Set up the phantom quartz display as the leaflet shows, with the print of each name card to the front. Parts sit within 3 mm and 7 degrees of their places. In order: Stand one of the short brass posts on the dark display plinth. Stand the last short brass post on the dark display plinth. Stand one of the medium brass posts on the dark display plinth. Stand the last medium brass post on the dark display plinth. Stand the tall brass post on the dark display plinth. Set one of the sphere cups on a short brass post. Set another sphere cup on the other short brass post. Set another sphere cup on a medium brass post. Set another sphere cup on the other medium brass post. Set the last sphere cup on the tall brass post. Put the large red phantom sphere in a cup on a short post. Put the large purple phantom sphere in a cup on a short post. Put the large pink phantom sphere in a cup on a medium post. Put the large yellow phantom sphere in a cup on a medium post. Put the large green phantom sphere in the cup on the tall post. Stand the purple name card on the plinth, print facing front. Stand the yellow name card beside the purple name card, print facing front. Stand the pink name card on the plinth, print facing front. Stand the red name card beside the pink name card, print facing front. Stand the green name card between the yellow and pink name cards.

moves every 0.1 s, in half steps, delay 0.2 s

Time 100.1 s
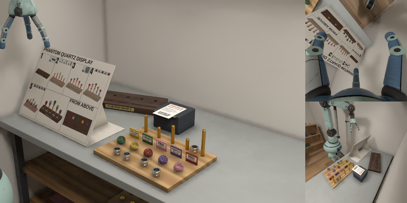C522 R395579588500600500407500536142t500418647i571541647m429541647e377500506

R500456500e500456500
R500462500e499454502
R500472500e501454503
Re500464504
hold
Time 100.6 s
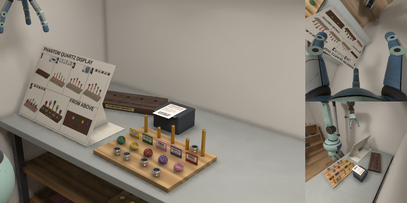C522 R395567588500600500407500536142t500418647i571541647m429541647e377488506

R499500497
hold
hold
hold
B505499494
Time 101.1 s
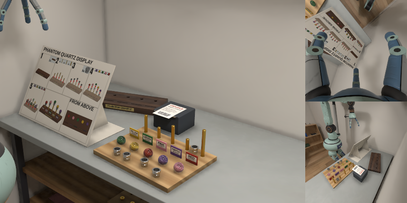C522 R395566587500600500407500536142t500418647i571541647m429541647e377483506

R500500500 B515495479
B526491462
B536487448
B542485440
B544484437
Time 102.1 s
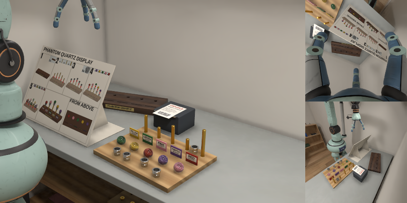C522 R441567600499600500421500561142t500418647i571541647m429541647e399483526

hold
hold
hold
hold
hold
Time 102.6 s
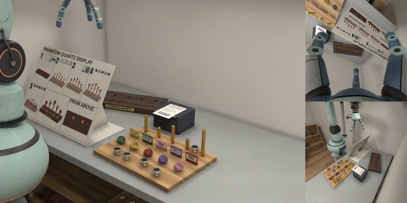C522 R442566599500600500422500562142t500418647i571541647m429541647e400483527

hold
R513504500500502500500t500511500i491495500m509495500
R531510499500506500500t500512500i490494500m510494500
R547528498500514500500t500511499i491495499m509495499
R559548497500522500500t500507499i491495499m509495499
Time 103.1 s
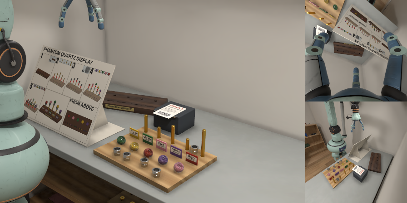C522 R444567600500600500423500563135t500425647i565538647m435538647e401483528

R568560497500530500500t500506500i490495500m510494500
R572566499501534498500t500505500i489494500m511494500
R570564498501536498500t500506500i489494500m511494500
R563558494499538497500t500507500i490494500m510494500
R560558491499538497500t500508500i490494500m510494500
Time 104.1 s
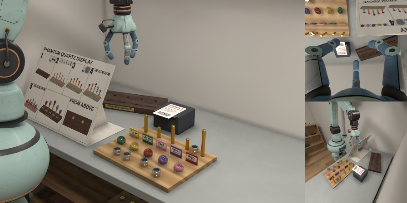C522 R477597596499600500474500596071t500450647i535520647m465520647e420490547

R547552476499538497500t500512500i490494500m510495500
R547552471499536497500t500512500i496497500m505497500
R546552469501536498500t500512500i496498500m503498500
R547554467500538500500t500502499i495498498m504497498
R548556465500538500500t500511496i482490492m517490492
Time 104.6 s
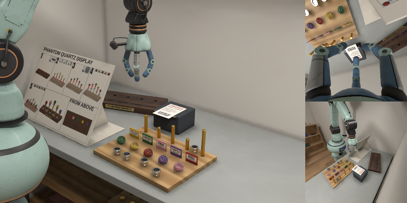C522 R491611589500600500509500600040t500468647i523513647m478513647e432496551

R548560463501536498500t500503499i496498499m504498499
R548572463499536497500t500513496i489493494m512494494
R543580465498534499500t500499502i509505504m491505504
R535588472500530500500t500501500i500500501m500500501
R525588481501524498500t500495503i510505504m490505504
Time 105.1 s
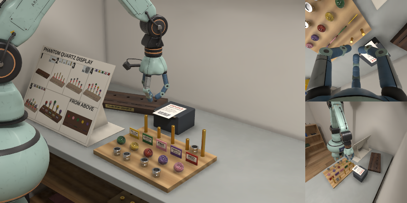C522 R504629579499600500543500590013t500480643i511506642m490506642e446505553

R510576489501514498500t500498502i506503502m494503502
R502554496
R500526500
R500508500
hold
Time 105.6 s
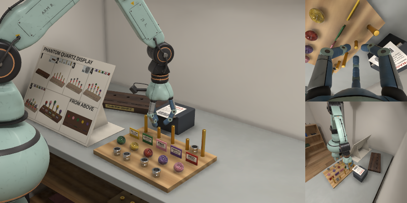C522 R508648576499600500556500583031t500476647i520511646m480511646e459517556

hold
hold
R502514501
R502528501
R499530502
R499524502
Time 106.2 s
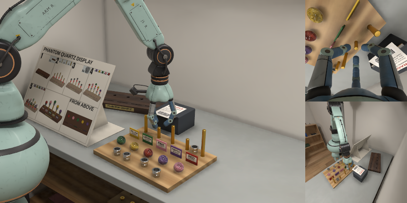C522 R508650576500600500556500583031t500476647i521512646m479512646e460519556

R500514500
hold
hold
hold
Rt500512500i490495500m510495500
hold
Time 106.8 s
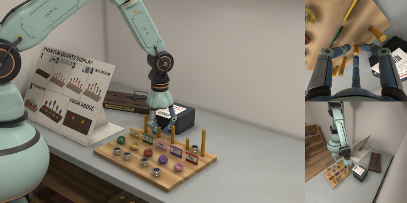C522 R508655576500600500556500583031t500476647i521512646m479512646e463522557

Rt500506500i492496500m508496500
Rt500509496i489494495m511494495
Rt500502500i497498500m503498500
Rt500507497i493496496m507496496
Rt500512494i486491491m514491491
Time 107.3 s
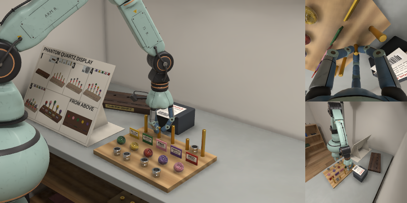C522 R508655576500600500556500583009t500487646i511506646m489507646e462522557

Rt500515491i482489487m518489487
R500494500t500513493i484491490m516491490
R500484500i485491490m515491490
R500470500t500513493i484491490
R499456502m516491490
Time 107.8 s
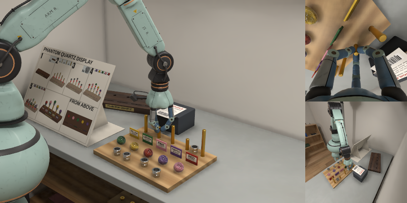C522 R508655576500600500556500583006t500489646i510506645m490506645e462522557

R498440508
R496424518500498500500
R490424535500496500500
R486438553500496500500
R481460573499496502500
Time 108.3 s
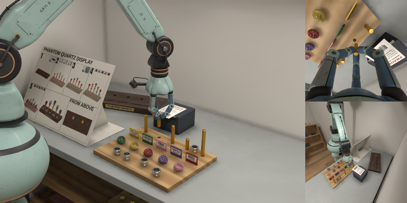C522 R508640578500600500555500583006t500489646i510506645m490506645e455513555

R476484588499494502500
R470502596500494500500
R463510596500494500500
R455512594500492500500
R451512590502492501500
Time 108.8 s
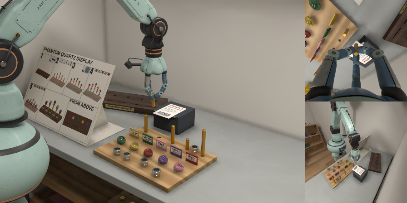C522 R502631598500600500551500586006t500489646i510506645m490506645e449511563

R444512589502492501500
R443512583502494501500
R438512583502494501500
R435512580500492500500
R433512581501492498500
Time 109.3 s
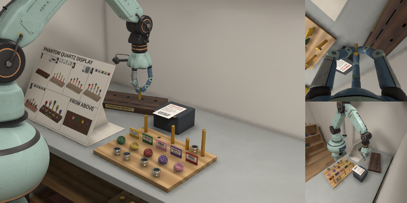C522 R488635623500600499545501589006t500489646i510506645m490506645e444517575

R432512578502492501500
R433510576502494501500
R433512576502494501500
R434512577502494501500
R433512576502494501500
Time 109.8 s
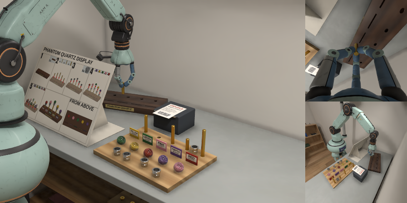C522 R470638646500600499539501592006t500489646i510506645m490506645e436523587

R432512578502494501500
R435512576500496500500
R443516564500496500500
R455520552
R469524536
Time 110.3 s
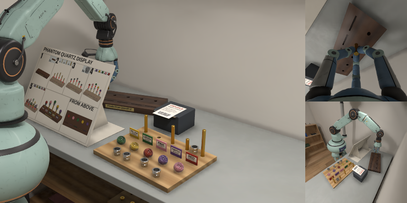C522 R452641667500600499534501594006t500489646i510506645m490506645e427534599

R485530517
R496526505
R499512502
hold
hold
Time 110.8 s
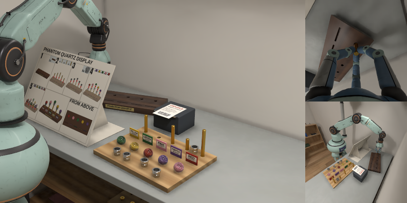C522 R445648676500600499533501594006t500489646i510506645m490506645e424542604

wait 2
R501500498
R503502499
R502506501
R500512500
R500516500
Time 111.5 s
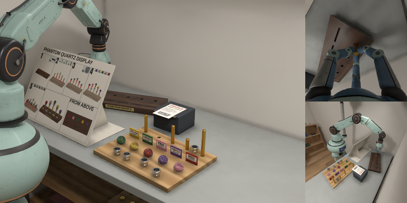C522 R445649676500600500533500594006t500489646i510506645m490506645e424543604

R500516500
R501522498
R500526500t500513493i484490490m517492490
R498524499t500514492i483490489m517492489
hold
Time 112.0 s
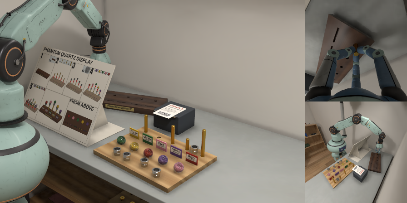C522 R445650676500600500533500594006t500489646i509506645m491506645e424544605

Rt500515492i484487488m517491489
Ri483487488m518491489
Rt500516491i483486487m519491488
R500500500
R500490500
R500482500
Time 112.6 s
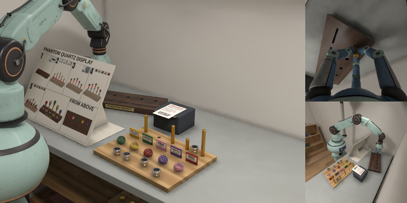C522 R445652676500600500533500594005t500489645i508507645m491506645e424545605

R501480498
hold
hold
R500502500
Ri483485487m518491489
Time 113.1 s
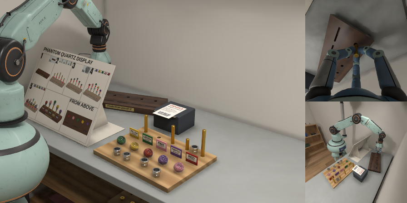C522 R445649676500600500533500594006t500489646i509507645m491506645e424543604

R500500500
hold
hold
R503506499t500515491i484486487m517492489
R505512498
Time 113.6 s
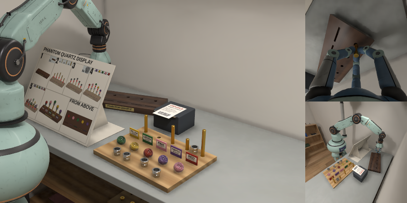C522 R445649676500600500533500594006t500489646i509507645m491506645e424543604

R504514500
R502514501
R500516500
R501516498
R501514498t500516491i483485487m517491489
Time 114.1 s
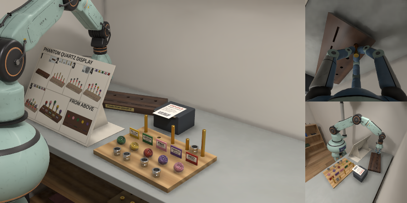C522 R446652676500600500533500594006t500489646i510506645m492506645e425545605

R500514500
hold
hold
hold
R500502500t500512494i487489491m512493493
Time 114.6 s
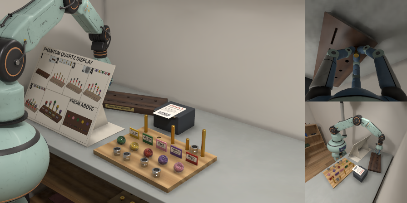C522 R446655676500600500533500594006t500489646i510506645m492506645e425547606

Rt500504498i495496497m504498498
Rt500499500i501500500m499501500
Rt500497500i503501500m497502500
Rt500495500i504502500m496502500
Rt500489500i510505500m490505501
Ri508505501
Rt500494500i506503501
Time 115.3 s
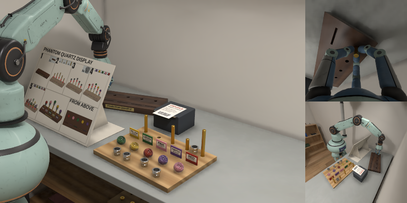C522 R446655676500600500533500594012t500485646i513508646m489508645e425547606

hold
Rm498500500
hold
R500498500
hold
R500496500
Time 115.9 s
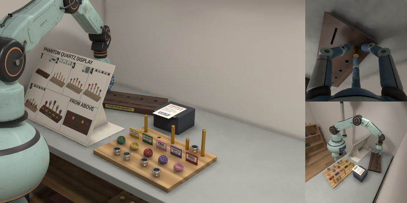C522 R446655676500600500533500594031t500476646i521512646m479512646e425547606

R500490500
R500474500
R501458498
R507458490
R517468477
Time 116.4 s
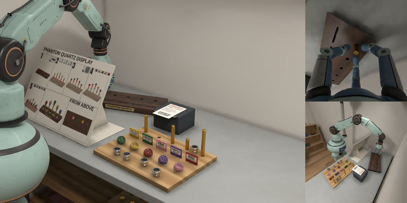C522 R446651676500600500533500594031t500476646i521512646m479512646e425545605

R531478457
R544484439500502500500
R556490425
R559492417500502500500
R563492415
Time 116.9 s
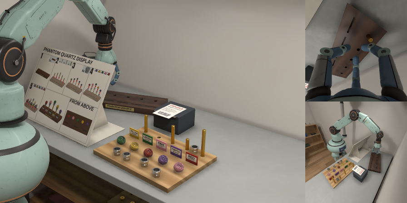C522 R454644664500600500534500594031t500476646i521512646m479512646e428534599

R564492413498504499500
R564494413
R563494415498504499500
R563494415500504500500
R564494413499504502500
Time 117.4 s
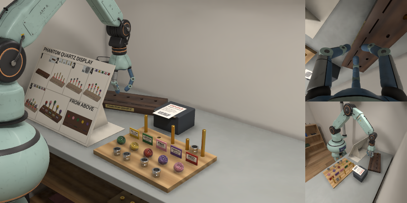C522 R471642640500600501537499593031t500476646i521512646m479512646e436523587

R564494413497504501500
R561494414498504499500
R563494415498504499500
R563494415498504499500
R564494413498506499500
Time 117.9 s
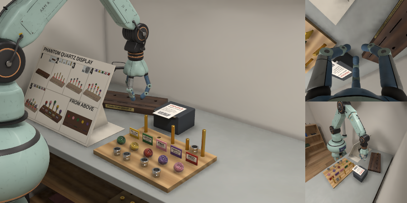C522 R488641616500600501540499592031t500476646i521512646m479512646e445517575

R563494415
R562494412498504499500
R562494412498504499500
R562494417500504500500
R563494415500504500500
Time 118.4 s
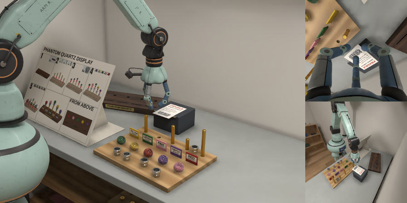C522 R505639592500600500544500590031t500476646i521512646m479512646e453515563

R564494413498504499500
R561496414
R560500416498502499500
R558504419498504499500
R550518433
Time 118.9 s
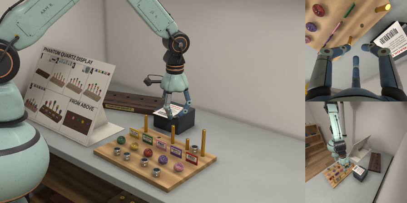C522 R522638568500600500547500588031t500476646i521512646m479512646e461516551

R537532449
R520540472
R507540490
R501526498
hold
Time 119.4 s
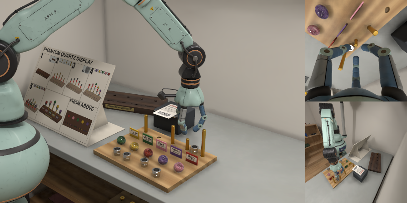C522 R532645554499600500548500588031t500476646i521512646m479512646e469523544

hold
hold
hold
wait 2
R501512503
R501522503
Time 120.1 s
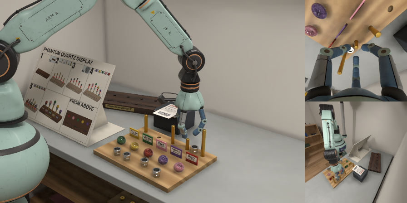C522 R532647554500600500548500588031t500476646i521512646m479512646e470525544

R502528501
R500526500
R500522500
R500518500
hold
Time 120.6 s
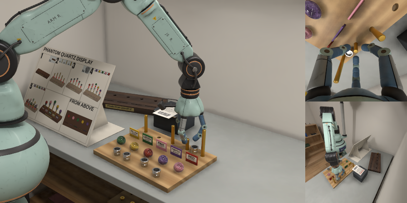C522 R532653555500600500548501588031t500476646i521512646m479512646e473529544

hold
hold
Rt500511500i490494500m510495500
hold
Rt500511500i490495500m510495500
Rt500507497i489494495m510494495
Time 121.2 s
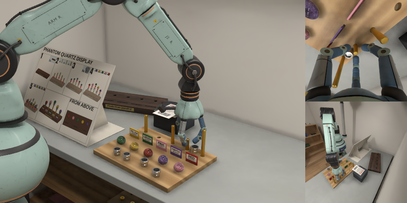C522 R532655555500600500548500588027t500478646i519511647m481511646e473530545

Rt500502500i498499500m503498500
Rt500504498i494496496m506497497
Rt500510495i487492492m513493493
Rt500515492i480489487m519489487
R500494500i482490488m517490488
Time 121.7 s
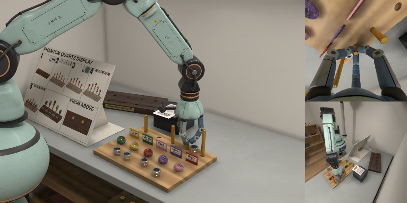C522 R532655555500600500548500588009t500488646i511506647m489506647e473530545

R500484500t500513493i483491489m517491489
R500470500m516491489
R499458502i484491490m516491490
R498442508
R495426515500498500500
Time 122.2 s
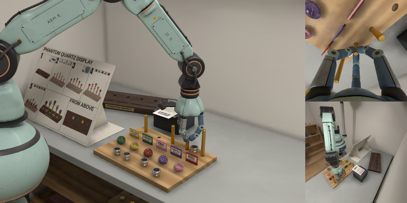C522 R532651555500600500548500588006t500489646i510505646m490506646e472528544

R493420532500496500500t500512494
R486428553
R481452573500496500500
R478472589
R476490597501496503500
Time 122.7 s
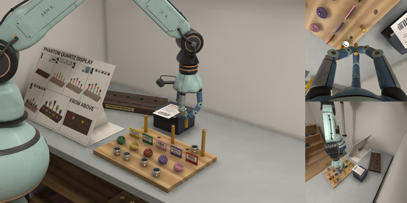C522 R530633562500600500547500589006t500489646i510505646m490506646e464517546

R474498601502494501500i485492491m515491491
R473502598500494500500
R473502598500496500500
R474502601502496501500
R472502600502494501500t500511494m514492491
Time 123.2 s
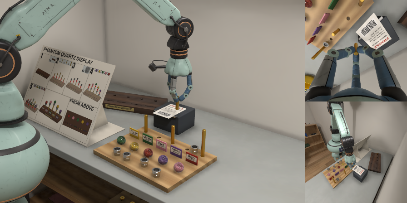C522 R524629588500600499542501591006t500489646i510505646m490506646e459518558

R472502600502494501500i486493491
R472502600500494500500
R475502599
R473502598503496499500
R472502600503494499500
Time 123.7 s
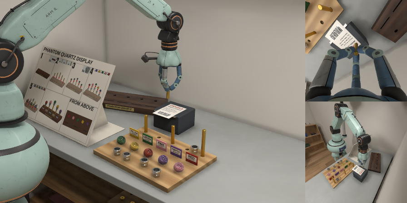C522 R516630615500600499538501593006t500489646i510505646m490506646e456525571

R472502600i485492491m515491490
R474512596502496501500
R475526590502496501500
R482542571
R488558549500498500500
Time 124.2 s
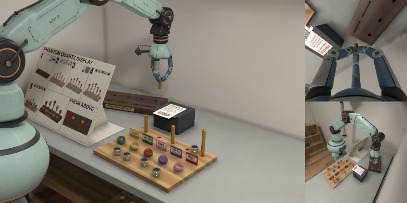C522 R509631643500600500534500594006t500489646i510505646m490506646e454538584

R491562529
R497554512
R499536502503500499500
R501516498
hold
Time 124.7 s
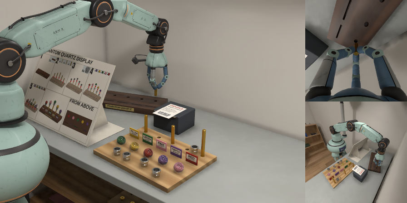C522 R506645655500600499532501595006t500489646i510505646m490505646e454556592

hold
hold
R499506497501500498500
R497510496502500496500
R498512499
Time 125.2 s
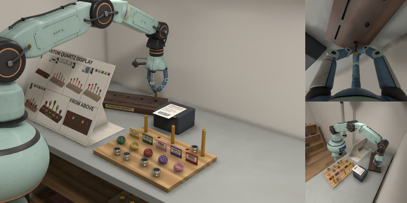C522 R506647655500600500532500595006t500489646i510505646m490505646e454556592

R500514500
R500516500
R500516500
R500514500
R500514500
